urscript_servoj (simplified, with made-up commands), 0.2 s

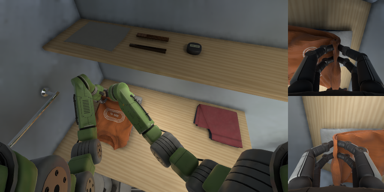R joints -41 6 43 60 122 119 12, 525 88 176, 35 -10 -93, -90 25 -36, 3, tips 18 -10 144, 18 9 143, -18 9 143, -18 -10 144. L joints 13 -3 40 77 150 118 -66, 574 270 176, 35 -10 -93, 90 -25 36, 3, tips 19 9 144, 18 -10 144, -18 -9 144, -18 9 143. Torso joints 788. Base. Head 0 54. Camera 106 2 845, 58 0 -81, 0 -100 0
right: servoj([-0.7168, 0.1132, 0.7504, 1.0407, 2.1266, 2.0770, 0.2123])
right: rq_move(249)
right: set_thumb([0.018, -0.010, 0.144])
right: set_index([0.018, 0.009, 0.143])
right: set_middle([-0.018, 0.009, 0.143])
right: set_ring([-0.018, -0.010, 0.144])
left: servoj([0.2343, -0.0444, 0.6994, 1.3517, 2.6246, 2.0641, -1.1521])
left: rq_move(248)
left: set_thumb([0.019, 0.009, 0.144])
left: set_index([0.018, -0.010, 0.144])
left: set_middle([-0.018, -0.009, 0.144])
left: set_ring([-0.018, 0.009, 0.143])
set_torso([0.788])
set_base([0.000, 0.000, 0.0000])
set_head([-0.0009, 0.9498])

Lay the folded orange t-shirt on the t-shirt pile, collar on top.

right: servoj([-0.6943, 0.1483, 0.7142, 1.0198, 2.1579, 2.0302, 0.2261])
right: rq_move(255)
right: set_thumb([0.018, 0.019, 0.125])
right: set_index([0.018, -0.030, 0.115])
right: set_middle([-0.018, -0.030, 0.114])
right: set_ring([-0.018, 0.031, 0.114])
left: servoj([0.2138, 0.0018, 0.6674, 1.3121, 2.6334, 2.0217, -1.1180])
left: rq_move(255)
left: set_thumb([0.019, -0.018, 0.126])
left: set_index([0.018, 0.030, 0.114])
left: set_middle([-0.018, 0.030, 0.114])
left: set_ring([-0.018, -0.030, 0.114])
